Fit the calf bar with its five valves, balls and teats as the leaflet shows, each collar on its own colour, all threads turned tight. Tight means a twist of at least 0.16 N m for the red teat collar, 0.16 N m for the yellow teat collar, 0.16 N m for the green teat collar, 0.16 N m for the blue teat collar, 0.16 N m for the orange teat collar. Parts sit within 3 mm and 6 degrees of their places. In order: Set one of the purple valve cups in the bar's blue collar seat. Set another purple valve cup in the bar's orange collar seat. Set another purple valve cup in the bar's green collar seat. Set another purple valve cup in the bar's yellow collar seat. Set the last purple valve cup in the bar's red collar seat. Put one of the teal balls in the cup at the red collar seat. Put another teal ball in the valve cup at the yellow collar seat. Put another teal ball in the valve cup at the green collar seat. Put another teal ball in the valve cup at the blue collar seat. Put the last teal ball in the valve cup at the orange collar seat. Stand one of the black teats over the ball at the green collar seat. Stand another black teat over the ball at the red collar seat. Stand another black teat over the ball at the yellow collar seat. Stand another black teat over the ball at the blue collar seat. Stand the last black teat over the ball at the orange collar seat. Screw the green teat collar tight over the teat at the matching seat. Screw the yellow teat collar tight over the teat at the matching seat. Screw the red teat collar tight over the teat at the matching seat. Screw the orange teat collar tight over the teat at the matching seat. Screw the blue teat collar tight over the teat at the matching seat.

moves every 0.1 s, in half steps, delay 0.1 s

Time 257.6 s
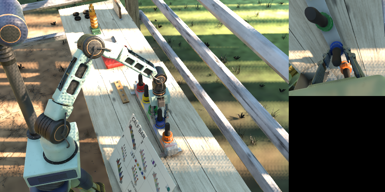C541 R505795543500600500600500496047e436672526

R497500501500618500500
R499500502500610500511
R500500500500570500500
R500500500500524500500
hold
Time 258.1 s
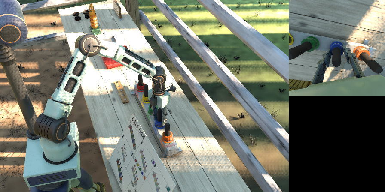C541 R504795543500600500570500429047e433675532

R500500500500500500500
hold
hold
R501500498
R501500498500492500500
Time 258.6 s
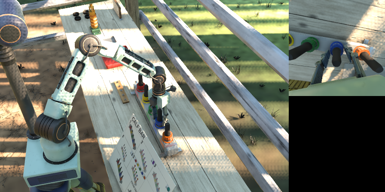C541 R504795543500600500570500428058e433675532

R500500500500450500500
R500500500500406500500
R500500500500384500500
R500500500500382500500
R499500502500382500500
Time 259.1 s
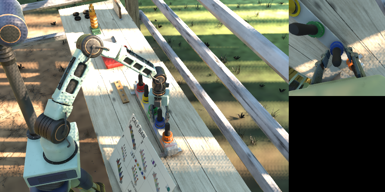C541 R505795543500600500600500491058e436673527

R500500500500382500500
R498498499499382502500
R500498500499382502500e519492471
R500500500502382501500
R500502500502382501500
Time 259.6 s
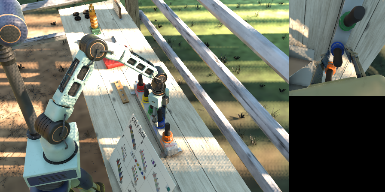C541 R504795543500600500542500591058e442669517

R500500500500382500500
R499500502500382500500
R500500500500380500500
R501500498499382502500
R500500500499384502500
